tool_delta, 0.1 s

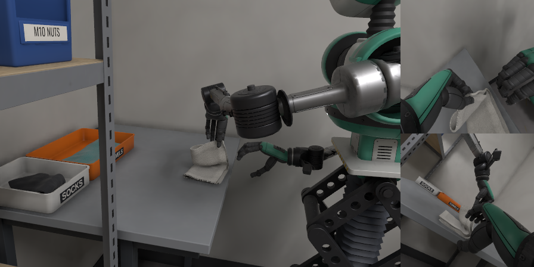R 181 414 1015, -72 67 18, -66 -74 14, 60, tips 15 9 124, 21 84 125, 4 84 125, -13 85 121, -27 87 109. L 88 356 1080, 1 100 5, -21 5 -98, 2, tips 15 -34 126, 20 -51 126, 3 -49 127, -13 -47 122, -28 -49 109. Base. Camera 470, 2 29 96, 100 -5 0

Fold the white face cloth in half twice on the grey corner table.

R501500500500500500499t500500500i500500500m500500500r500500500l500500500 L501516511506499500498t503477493i499510497m501507496r500500500l500499500 B500500500
